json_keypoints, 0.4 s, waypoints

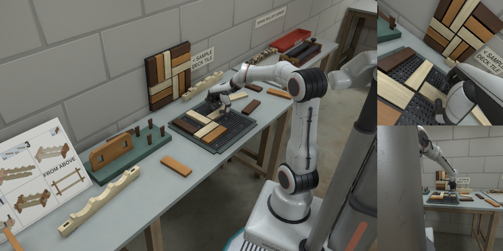R 529 -325 880, 1 2 -100, 96 -26 0, 14, tips 24 40 155, 25 90 157, 9 61 105, -14 57 93, -31 55 84. Base. Camera 37 882 1787, 38 -70 -61, -88 -48 -1
{"arm": {"points": [528.2, -326.7, 1000.0, 512.8, -320.1, 880.0, 545.7, -329.1, 880.1], "thumb": [24.1, 40.4, 155.0], "index": [25.0, 90.2, 156.9], "middle": [9.1, 61.4, 104.9], "ring": [-14.2, 57.3, 93.4], "little": [-30.6, 55.5, 84.2]}, "base": [0.0, 0.0, 0.000]}

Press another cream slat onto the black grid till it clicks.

{"arm": {"points": [526.1, -333.0, 998.9, 511.3, -328.8, 878.9, 540.8, -336.6, 878.9], "thumb": [24.2, 41.7, 154.0], "index": [25.1, 86.5, 155.9], "middle": [9.0, 61.5, 105.2], "ring": [-14.3, 57.3, 93.6], "little": [-30.3, 55.5, 84.3]}, "base": [0.1, -0.1, 0.000]}
